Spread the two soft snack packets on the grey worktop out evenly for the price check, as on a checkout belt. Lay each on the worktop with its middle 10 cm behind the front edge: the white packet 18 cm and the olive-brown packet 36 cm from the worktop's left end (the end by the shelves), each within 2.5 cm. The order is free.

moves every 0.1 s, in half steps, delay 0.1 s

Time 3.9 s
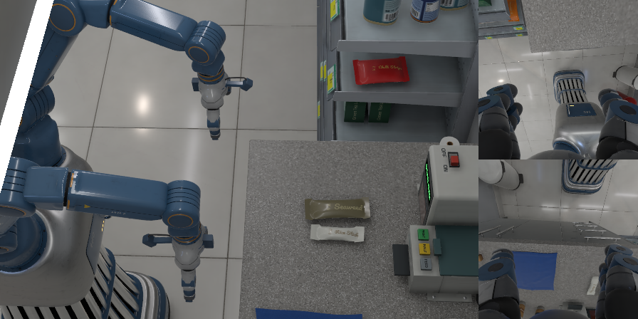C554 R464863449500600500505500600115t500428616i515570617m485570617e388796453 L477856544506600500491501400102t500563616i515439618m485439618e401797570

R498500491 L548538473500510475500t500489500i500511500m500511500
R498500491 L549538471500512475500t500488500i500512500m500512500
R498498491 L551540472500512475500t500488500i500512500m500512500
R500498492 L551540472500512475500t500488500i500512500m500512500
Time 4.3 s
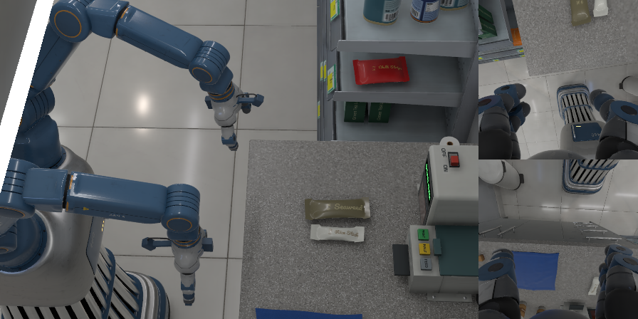C554 R464863447500600500505500600115t500428616i515570617m485570617e388797452 L488864538523597500484504401078t500551616i515450617m485450617e404799567

R500500492 L551540472500512475500t500488500i500512500m500512500
R498500491 L548540473500512475500t500498500i500502500m500502500
R499500489 L548540473500510475500t500499500i500501500m500501500
R499500489 L549540471500510475500t500499500i500501500m500501500
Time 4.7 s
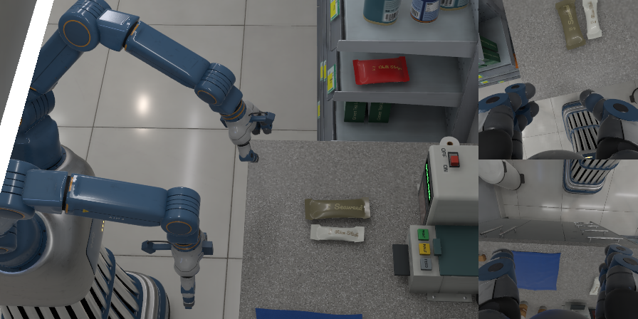C554 R464863445500600500505500600115t500428616i515570617m485570617e388797452 L499873533540592498476508403055t500539616i515462618m485462618e409803563

R498500491 L551540472500512475500t500495499i500504499m500504499
R498500491 L551540472500512475500t500498500i500502500m500502500
R498498491 L550540474500512475500t500498500
R498498491 L551540472500512475500t500496499i500503499m500504499
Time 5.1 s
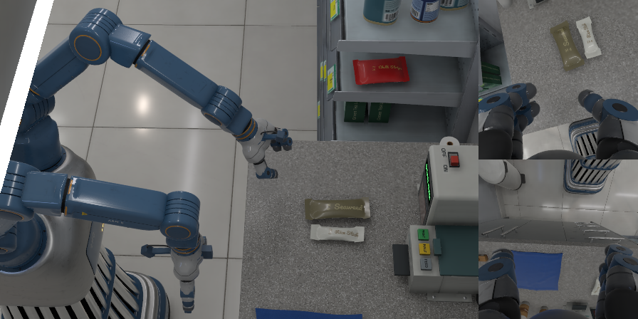C554 R464863443500600500505500600115t500428616i515570617m485570617e388797451 L512884526557582494469515406052t500538616i515463617m485463617e415810556

R498500491 L550540474500510477500t500499500i500501500m500501500
R498500491 L548542473500506484500t500496499i500503499m500503499
R498500491 L548540473500504492500t500500501i500501500m500501500
R500500494 L546538475t500498500
